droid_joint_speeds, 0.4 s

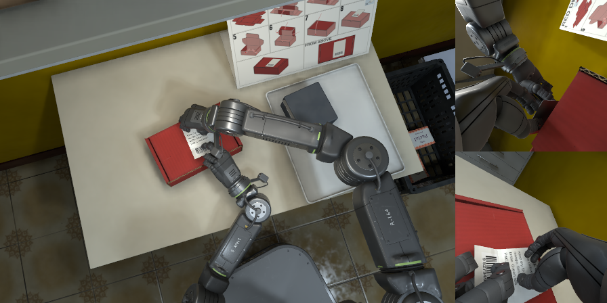R joints 85 20 -87 68 80 -52 8, 649 -15 87, 0 1 -100, 75 66 0, 26, tips 13 20 104, 20 59 105, 5 58 105, -8 34 56, -18 33 50. L joints 29 -1 -56 89 -72 -73 61, 585 -17 98, 82 38 -44, -50 8 -86, 12, tips 13 -25 104, 19 -49 104, 7 -50 105, -8 -36 48, -18 -35 43. Torso joints 599. Base. Camera 376 30 1052, 18 -10 -98, -46 -89 0

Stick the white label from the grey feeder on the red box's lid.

[0.00, 0.00, 0.00, 0.00, 0.00, 0.00, 0.00, 0.69, 0.000, 0.000, 0.000, 0.000, 0.000, 0.000, 0.000, 0.003, 0.002, 0.000, 0.000, 0.000, 0.000, 0.000, 0.000, 0.00, 0.00, 0.00, 0.00, 0.00, 0.00, 0.00, 0.63, 0.000, 0.011, 0.000, 0.003, -0.004, 0.002, -0.002, -0.001, 0.000, 0.000, 0.004, 0.009, 0.002, 0.004, 0.008, 0.000, 0.000, 0.000, 0.000]
